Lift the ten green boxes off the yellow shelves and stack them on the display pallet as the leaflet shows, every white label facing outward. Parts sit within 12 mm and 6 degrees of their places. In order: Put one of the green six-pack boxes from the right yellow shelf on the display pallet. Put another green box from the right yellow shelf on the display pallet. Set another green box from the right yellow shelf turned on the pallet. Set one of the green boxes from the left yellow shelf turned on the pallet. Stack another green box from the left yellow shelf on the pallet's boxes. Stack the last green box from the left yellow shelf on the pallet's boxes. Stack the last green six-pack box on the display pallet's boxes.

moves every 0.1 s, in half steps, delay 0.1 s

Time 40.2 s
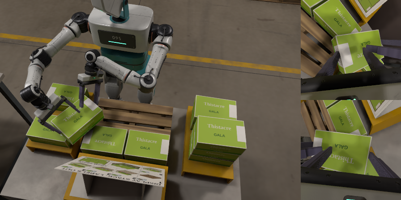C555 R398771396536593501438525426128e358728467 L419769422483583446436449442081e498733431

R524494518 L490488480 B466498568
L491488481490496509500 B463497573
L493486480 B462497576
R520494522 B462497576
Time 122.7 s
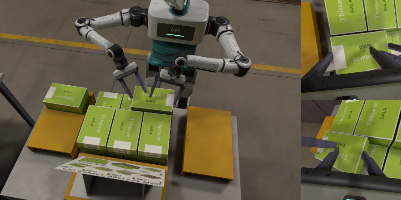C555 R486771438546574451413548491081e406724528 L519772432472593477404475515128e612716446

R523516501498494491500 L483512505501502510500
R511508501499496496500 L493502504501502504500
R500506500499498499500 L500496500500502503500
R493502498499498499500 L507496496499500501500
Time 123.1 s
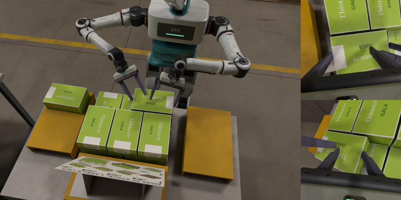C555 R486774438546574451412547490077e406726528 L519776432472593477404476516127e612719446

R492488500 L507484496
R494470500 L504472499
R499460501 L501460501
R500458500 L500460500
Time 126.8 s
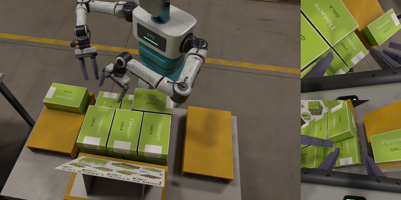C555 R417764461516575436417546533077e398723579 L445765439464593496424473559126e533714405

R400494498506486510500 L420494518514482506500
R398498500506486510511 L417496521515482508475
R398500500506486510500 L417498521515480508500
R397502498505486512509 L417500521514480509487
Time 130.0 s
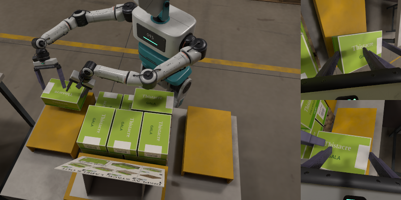C555 R359782461516584449403524510128e395728554 L391782453449586505415449513081e499727434

R563388481 L507382505
R573390480 L518386502
R590402478496490490500 L533394498505496514500
R603414475 L548408494
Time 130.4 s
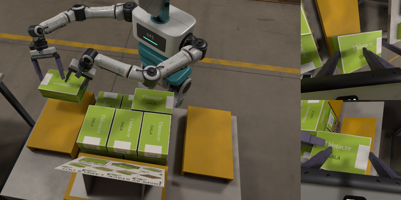C555 R365760459516585449403524510128e394720555 L397760452449586505415449514082e503716428

R621432473 L564428494
R632450471 L574446490502496514500
R638470471495490488500 L581464489
R640480471 L584478489
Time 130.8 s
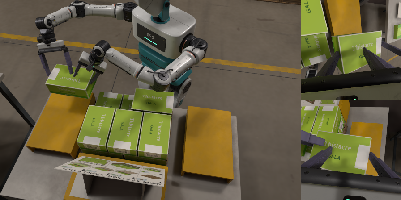C555 R383747456515585449403523509128e394716557 L414746448448586504415448512082e515711416

R642488473 L586486488504496513500
R642492473496490490500 L586488488
R643496474e500494476 L586490488
R640498474496490487500 L583492488504496513500
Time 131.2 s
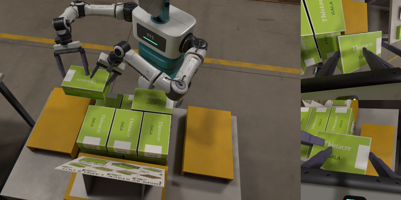C555 R405746452516585449403523508128e394716556 L437745444448585503415448511082e533712405

R627504478496490487500 L570500488
R609510481 L551506492e576516483
R577506487 L520502498
L493492501
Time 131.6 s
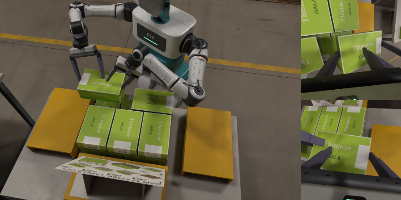C555 R425748448517585449403523507128e395715551 L457747441448585503415448510082e551715400

hold
hold
R534492496496492490500
R534496496 L477492504
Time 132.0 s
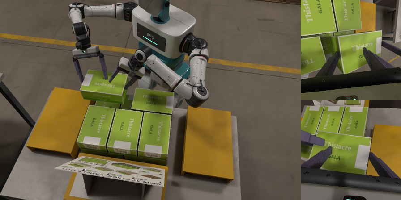C555 R427749448518584449403524506128e395715550 L459748441449586504415449510082e553715399

R533518495 L477514504
R533542492498492489500 L476540503502496514500
R533562492 L476558503502494514500
R535568491496492490500 L476564500
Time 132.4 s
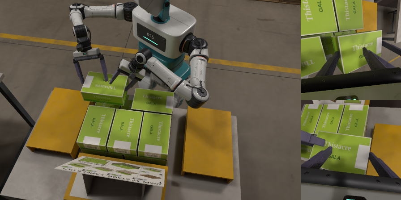C555 R427754447518584449403524506128e394717551 L459754441449586503415449510082e554718399

R535568488496492490500 L476564497
R535562485 L476556494
R535548488 L475540496
R533534492 L477524499
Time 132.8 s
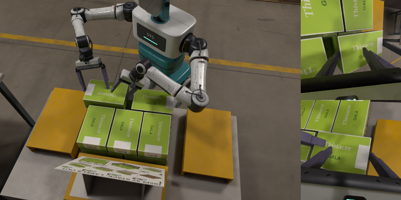C555 R427770446518584449403524505128e395724552 L459770440449586503415449508082e557727399

R523518496498494491500 L484512501499498511500
R514506498499496496500 L494504500498498507500
R507498499499498499500 L503504500501500504500
R501498499499498499500 L510500499501500501500e516492497
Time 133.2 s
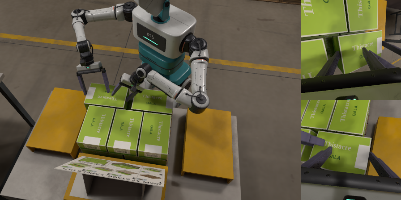C555 R426775445518584449403523504128e395726552 L459775439448585502415448509079e558730400

R499498499 L510472499500500500500e509478495
R503498497499500499500 L506440500
R519498497 L509428498
R534500496 L514432498
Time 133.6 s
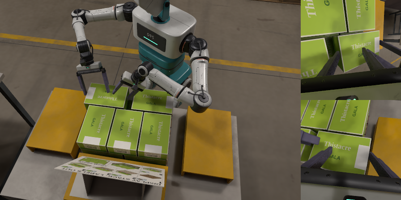C555 R426775445518584449403523504128e395727552 L461769439448585502415448509077e559726399

R548500494 L521442497
R546500494e501496480 L520456498
L510476499
R504500499
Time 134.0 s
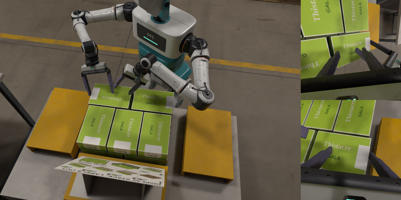C555 R434775444517584449403523504128e395726548 L464757438447585502415447509077e561720399

hold
L500500500
hold
hold
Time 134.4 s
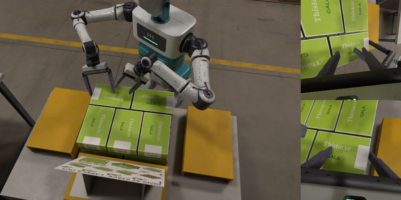C555 R434775444518584449403523504127e395726548 L465756438448585502415448509077e561720399

R499476501 L500490500
R499450501 L503480500
R500426503503500500500 L503470500500502500500
R501412504504502499500 L504464502499502499507
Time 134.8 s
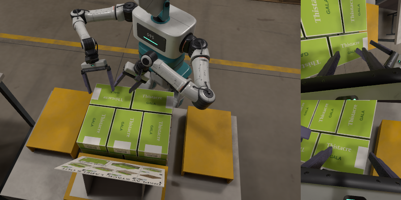C555 R434768444518584449403524504127e395724548 L465753438448585502415448509077e561719399

R498404507504504496500 L510460502496504498500
R496404514506506495500 L517458504493508495523
R496418528513512491500 L531464505488516492500
R493438541519518488500 L542472505484522491540
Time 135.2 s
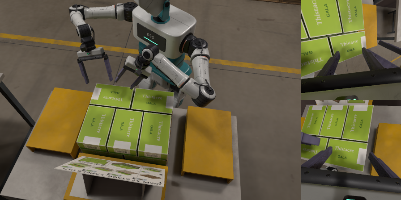C555 R434747447519586452404526509127e395716546 L468744439450587501415450515088e560714399

R493466549519520486500e500472518 L547486504481522490500
R493490552519520483500 L545496503479522492510
R494510548516518485500 L538508501482518492500
R497518535512514489500 L528518499486514494500
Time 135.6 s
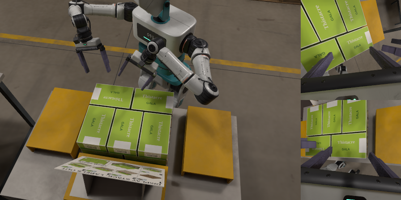C555 R432741457523589461410535527127e395710549 L478741440455589496416459536128e562709399

R499514520507508493500 L516514499492508497500
L504506499
hold
hold
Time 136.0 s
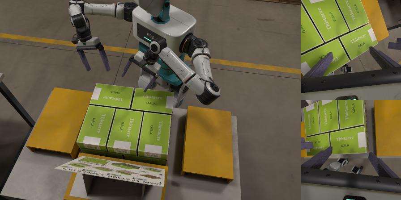C555 R432744461524590464413537533127e395711552 L480744440457590494417463542128e564709399

hold
hold
hold
hold
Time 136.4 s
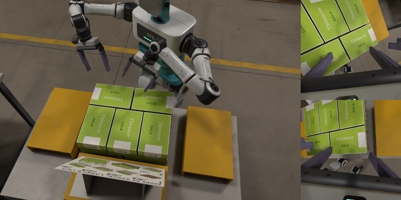C555 R432744461524590464413537533127e395711552 L480744440457590494417463542128e564710399

hold
hold
hold
hold
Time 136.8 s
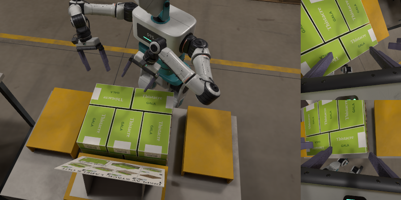C555 R432744461524590464413537533127e395711552 L480744440457590494417463542128e564710399

done
